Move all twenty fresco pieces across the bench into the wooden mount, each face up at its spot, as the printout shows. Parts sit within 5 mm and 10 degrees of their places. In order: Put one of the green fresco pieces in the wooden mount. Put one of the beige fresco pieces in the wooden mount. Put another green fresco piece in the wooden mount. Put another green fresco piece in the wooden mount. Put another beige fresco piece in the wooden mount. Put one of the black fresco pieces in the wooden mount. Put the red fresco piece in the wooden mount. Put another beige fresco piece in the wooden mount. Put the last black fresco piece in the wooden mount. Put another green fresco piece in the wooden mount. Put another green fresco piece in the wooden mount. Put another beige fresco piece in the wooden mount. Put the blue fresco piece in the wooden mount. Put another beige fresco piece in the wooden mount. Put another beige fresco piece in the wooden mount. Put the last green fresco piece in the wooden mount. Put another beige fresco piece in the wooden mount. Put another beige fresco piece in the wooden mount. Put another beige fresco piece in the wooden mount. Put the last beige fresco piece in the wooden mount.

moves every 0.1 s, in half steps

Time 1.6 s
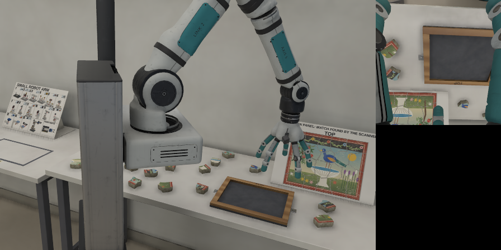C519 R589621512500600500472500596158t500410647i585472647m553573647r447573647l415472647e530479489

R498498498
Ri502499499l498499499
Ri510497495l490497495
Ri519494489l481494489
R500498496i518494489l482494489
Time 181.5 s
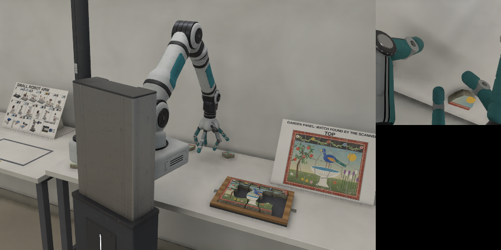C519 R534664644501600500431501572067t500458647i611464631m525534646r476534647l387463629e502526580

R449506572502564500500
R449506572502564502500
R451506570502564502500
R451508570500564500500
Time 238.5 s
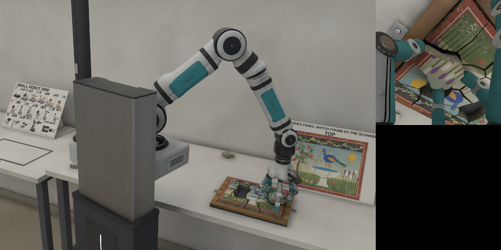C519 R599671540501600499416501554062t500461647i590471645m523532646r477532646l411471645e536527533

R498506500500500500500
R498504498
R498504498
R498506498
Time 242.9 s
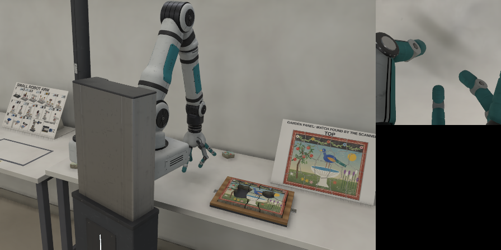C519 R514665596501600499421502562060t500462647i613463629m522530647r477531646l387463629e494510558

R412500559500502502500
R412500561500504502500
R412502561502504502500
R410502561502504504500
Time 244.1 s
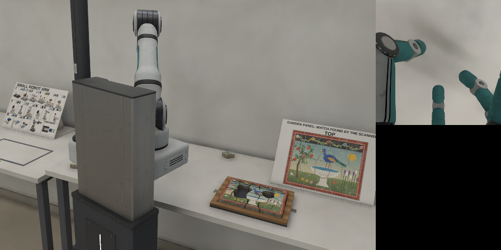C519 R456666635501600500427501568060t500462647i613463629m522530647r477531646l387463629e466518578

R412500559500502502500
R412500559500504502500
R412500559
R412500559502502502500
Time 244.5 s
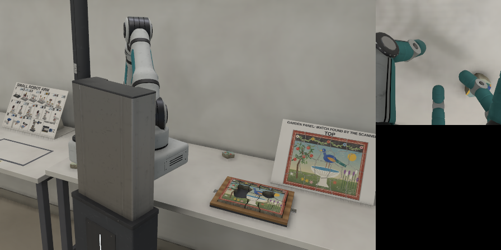C519 R436667648501600499428501569060t500462647i613463629m522530647r477531646l387463629e456525584

R412500559502502502500
R416500554500502502500
R424498550500502502500
R439498541
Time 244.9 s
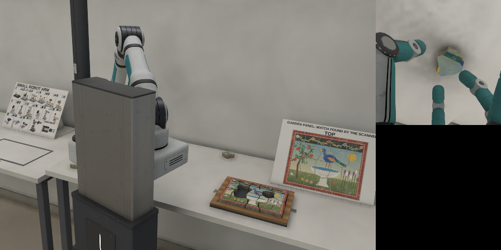C519 R418667660500600499429501571060t500462647i613463629m522530647r477531646l387463629e448534590

R454498528
R473498516
hold
R500498500
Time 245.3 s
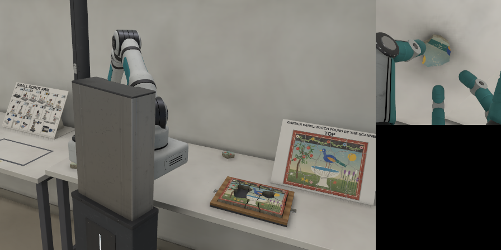C519 R413667664500600499429500571060t500462647i613463629m522530647r477531646l387463629e444538592

hold
R500498498
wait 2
R504498496
hold
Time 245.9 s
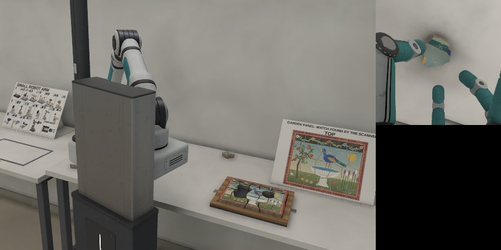C519 R413667663500600500429500571060t500462647i613463629m522530647r477531646l387463629e445538592

hold
hold
R500512498
R502528498
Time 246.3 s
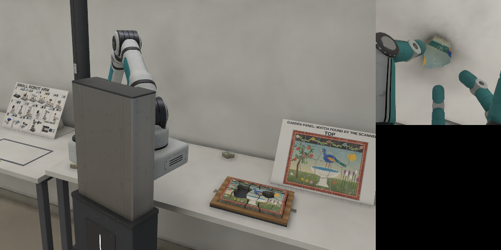C519 R414669663500600500429500571060t500462647i613463629m522530647r477531646l387463629e444538592

R502540498
R502544498
R502538498502502500500
R502526496
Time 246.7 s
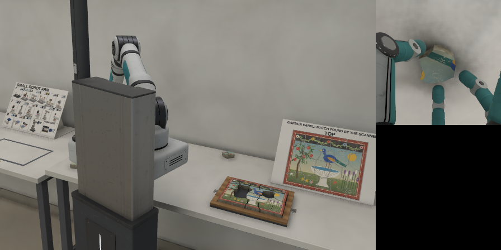C519 R414678664500600500430500571060t500462647i613463629m522530647r477531646l387463629e443544596

R500512496
hold
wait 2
R502496500t500504500m498497500r502498500
Rt500505500m497496500r503496500
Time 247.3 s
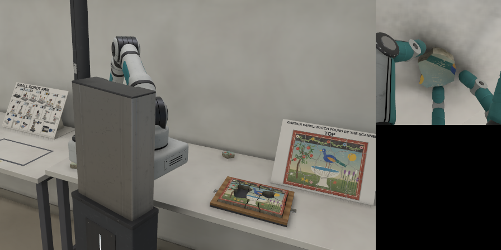C519 R414679664500600500430500571059t500463647i613463629m522530647r478531646l387463629e443545596

Rt500505500m497496500
Rt500505500m497496500r503496500
Rt500505500m497496500r503496500
Rt500505500m497496500
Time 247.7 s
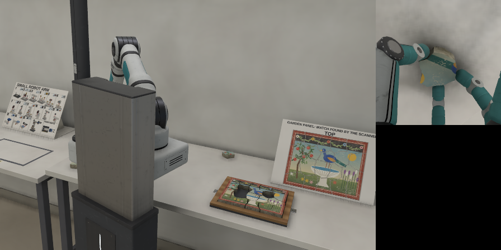C519 R414679664500600500430500571047t500469647i613463629m518525647r481526647l387463629e443545596

Rt500501500m500499500r500499500
Rt500504498i499500501m498497498r502498499l501501501
Rt500508496i495502504m496495497r503495497l503501503
R502494498t500510496i494502505m495493497r505494497l507502506
R502474498i494502505
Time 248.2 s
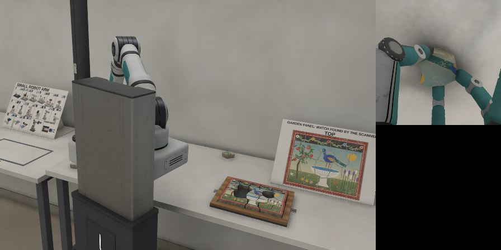C519 R414678664500600500430500571045t500470646i608465633m518525646r482526646l391464633e443545596

R504454496i494502505l506502505
R517446487i494502505l506502505
R534448477i494502504m495493497l506502505
R559460461i494502504l506502504
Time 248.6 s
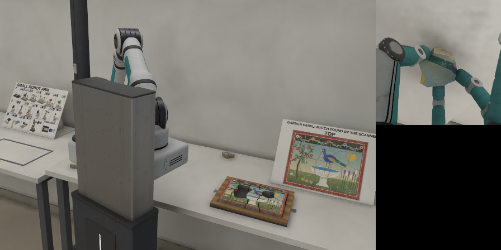C519 R419668661500600501430499571045t500471646i601467639m518525647r482526646l398467639e446536592

R582474448500502498500i494502504l503501502
R594484441500504498500i493502504
R594490439498506500500i493502504l503501502
R594494439498506500500
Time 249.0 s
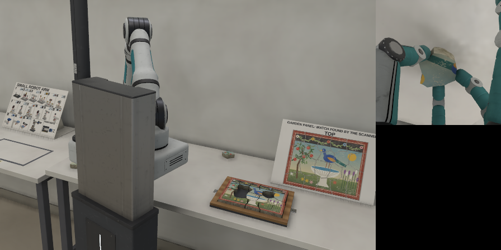C519 R439665648500600500432500573045t500471646i593469643m518525647r482526646l402468641e456526585

R594496439500508500500i496502502
R594498439500508498500
R594498439500508498500
R594498439500508498500
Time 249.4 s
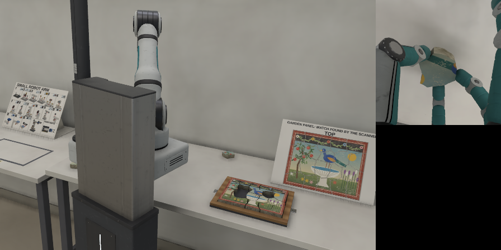C519 R460665636500600501437499577045t500471646i590471645m518525647r482526646l404468642e466519579

R594498439500508500500
R594498439498508500500
R594498439498508498500
R594498441500508498500
